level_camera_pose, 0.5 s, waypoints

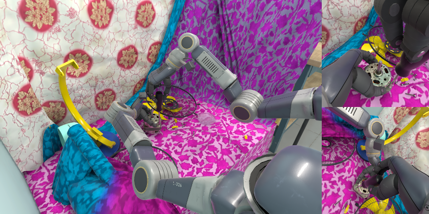R -15 482 723, -1 100 2, -97 0 -22, 20, tips 15 29 124, 24 63 125, 6 64 125, -10 43 56, -22 42 51. L -53 614 754, 62 76 18, 28 0 -96, 68, tips 15 -6 125, 24 -88 126, 7 -89 126, -11 -43 56, -22 -42 51. Camera 675, -1 59 81, 100 2 0
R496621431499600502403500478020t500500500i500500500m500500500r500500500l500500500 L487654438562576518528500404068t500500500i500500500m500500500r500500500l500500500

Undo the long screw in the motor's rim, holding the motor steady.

R500621429488599508435498424005t499506498i499498499m500495498l501499501 L487654438562576518528500404053t502457491i498521498m499523495l501501501
